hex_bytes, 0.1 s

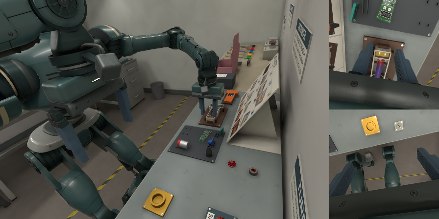R -138 178 265, 0 100 0, -48 0 -88, 110. L 119 376 610, 0 100 -1, -86 0 52, 39. Base. Camera 445, -8 48 87, 99 16 0

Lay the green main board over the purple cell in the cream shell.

80080080080080080000090C7E18187EE7DC85DA63800800800
